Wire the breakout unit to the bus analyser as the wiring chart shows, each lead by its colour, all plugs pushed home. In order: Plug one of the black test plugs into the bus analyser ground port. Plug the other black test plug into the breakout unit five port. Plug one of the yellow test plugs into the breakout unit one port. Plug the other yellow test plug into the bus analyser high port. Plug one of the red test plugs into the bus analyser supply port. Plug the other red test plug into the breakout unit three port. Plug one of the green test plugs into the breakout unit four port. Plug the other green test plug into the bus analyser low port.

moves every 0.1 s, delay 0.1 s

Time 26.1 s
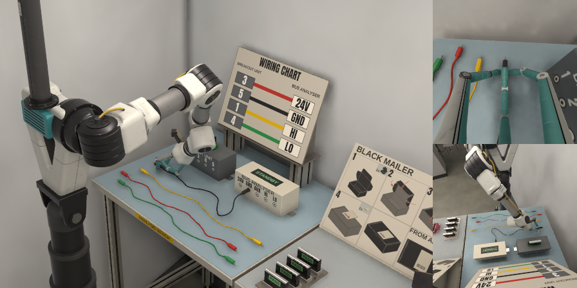C530 R453818761447570548584536541023t500485700i514506700m520489676e491693674

Ri499498500
Ri500501500
R499499499i500504500
Ri500506499
Ri500508499
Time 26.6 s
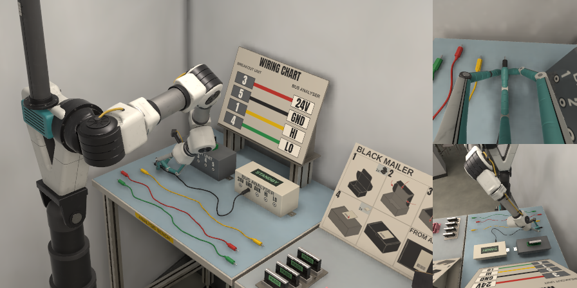C530 R453818761447569548584536541023t500485699i514507699m520489676e491693674

Rt500510497i500503500
Ri492495497
Rt500510497
Rt500510496
Rt500510496i496498498
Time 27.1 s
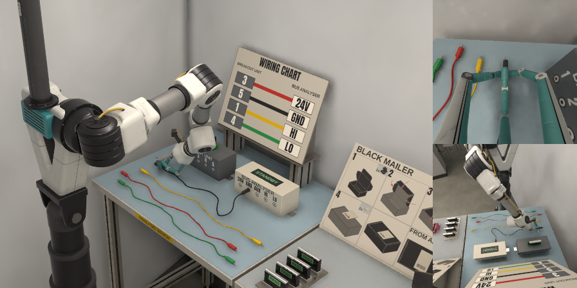C530 R453818760447569548584536541014t500494697i509506697m520489676e491693674

Rt500508497
Rt500506498i496497498
hold
hold
Rt500505499i495496499
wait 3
R499493500
R499484501
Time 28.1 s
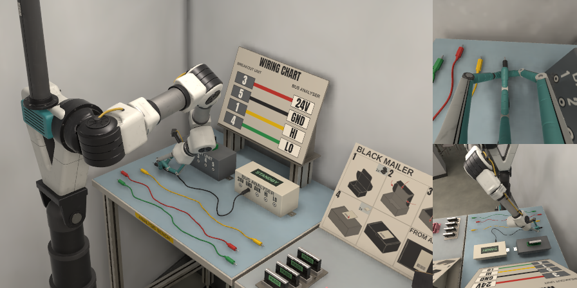C530 R453817760447569548584536541014t500494697i509507697m520489676e491693673

R499477501
R498475500
R498483499
hold
R499497500i496495498
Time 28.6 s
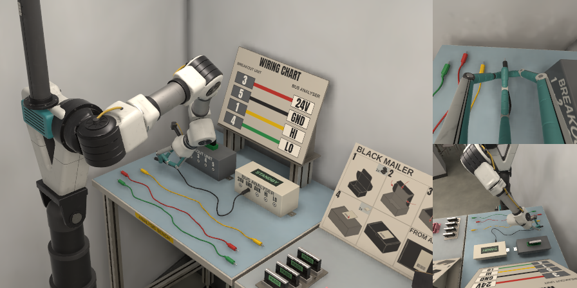C530 R453810760447570549584536541013t500495697i508508697m520489676e491685673

hold
hold
hold
R500498498500503500500
R502496495500507500500
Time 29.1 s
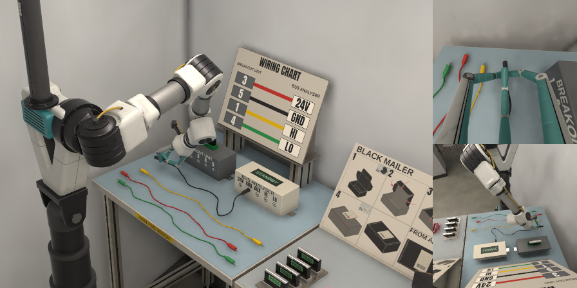C530 R453809761447570549584536540013t500495697i508508697m520489676e491685673

R505493489500515500500
R507491485500521500500
R510489480500527500500
R511487478500531500500
R511486476499533500500e550528443
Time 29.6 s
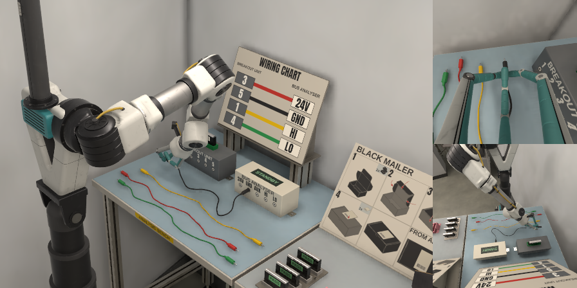C530 R458806755465569563593536512013t500495697i508508697m520489676e504683660

R511487476499533500500
R512487477499533499500
R513489479499533499500e523548460
R514491480500533499500e511542475
R513494481500534499500e503536489
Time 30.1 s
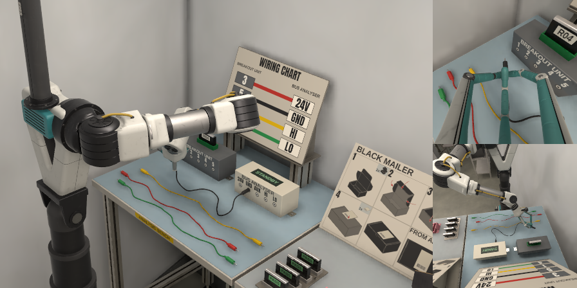C530 R466801746499571571587536465013t500495697i508508697m520489676e519702639

R512498481500534499500e497534499
R512501481500534499500e493530507
R512503482500534499500e490526513
R513504482500534499500
R513505483500533499500
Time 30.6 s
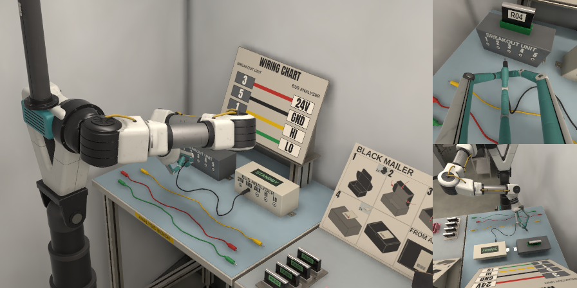C530 R475801737534571562559536428013t500495697i508508697m520489676e516714642

R513507485500532499500
R515509491500527499500
R516512498499521499500
R517514505499513499500
R516513509500507499500
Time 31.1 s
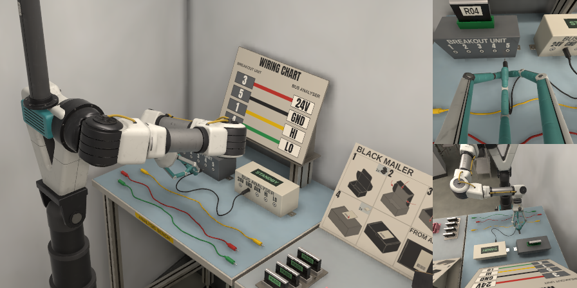C530 R483806733554571545528535411013t500495697i508508697m520489676e510723648

R511509509
R507504507
R503501504500500500500
hold
hold
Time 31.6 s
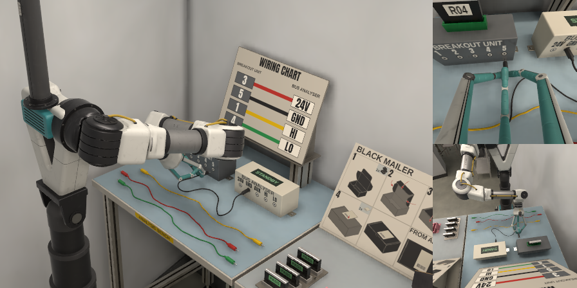C530 R487809736556571544526535410013t500495697i508508697m520489676e509725648

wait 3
R498499500
hold
hold
R499500501503500496500e497501504
R499501501506500492500e494497511
R500501502507500491500e493494514
R501499503505500493500
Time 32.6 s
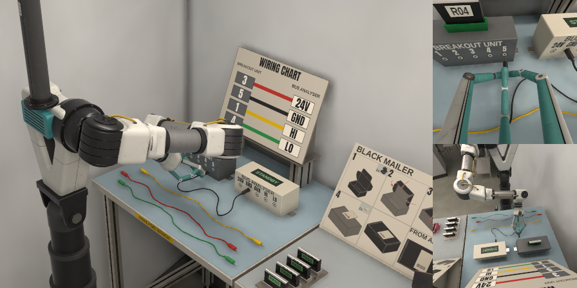C530 R488809737561563548529539413013t500495697i508508697m520489676e508724651

R502499503503500496500e496491509
R503499503e497489508
R504499504e498487508
R503500504e499489506
hold
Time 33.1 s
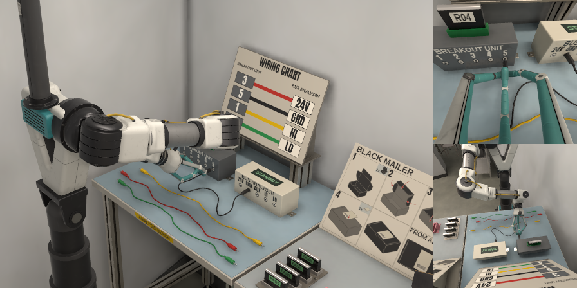C530 R489809738562561549530540413013t500495697i508508697m520489676e506720655

hold
hold
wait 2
R502498503
R505498506
R507497508
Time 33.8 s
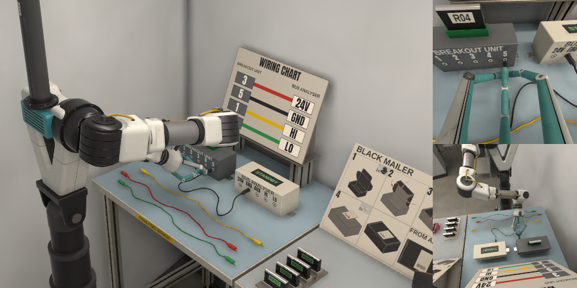C530 R490808739562561549530540413013t500497696i508509697m520489676e506718655

R508498508
R508498508
R509498508t500501500i498492498
R511498509i498490498
R512498509t500498501
